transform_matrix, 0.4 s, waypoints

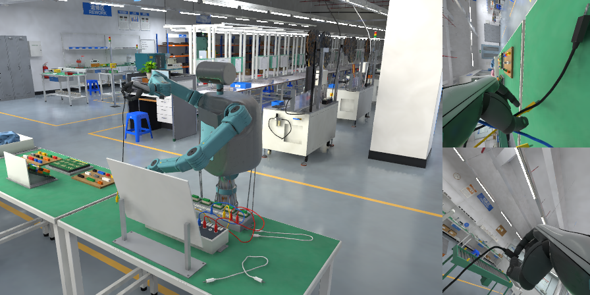R 559 -44 571, 82 -1 -58, 58 0 82, 1, tips 17 35 107, 19 56 108, 6 45 63. L 564 -34 62, 66 9 -74, -20 98 -5, 14, tips 15 -26 124, 15 -68 125, 7 -43 74. Base. Camera 866 1758 832, -41 -87 -28, -90 43 1
right matrix: 0.002 0.578 0.816 0.559 1.000 0.003 -0.005 -0.044 -0.006 0.816 -0.578 0.571; gripper: 0.001; thumb: 0.017 0.035 0.107; index: 0.019 0.056 0.108; middle: 0.006 0.045 0.063
left matrix: -0.720 -0.199 0.664 0.564 -0.184 0.978 0.094 -0.034 -0.669 -0.055 -0.742 0.062; gripper: 0.014; thumb: 0.015 -0.026 0.124; index: 0.015 -0.068 0.125; middle: 0.007 -0.043 0.074
base: 0.000 0.000 0.000

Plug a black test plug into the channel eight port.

right matrix: 0.002 0.578 0.816 0.559 1.000 0.003 -0.004 -0.044 -0.005 0.816 -0.578 0.571; gripper: 0.000; thumb: 0.021 0.053 0.096; index: 0.023 0.039 0.095
left matrix: -0.720 -0.200 0.665 0.571 -0.185 0.978 0.094 -0.043 -0.669 -0.055 -0.741 0.037; thumb: 0.015 -0.026 0.125
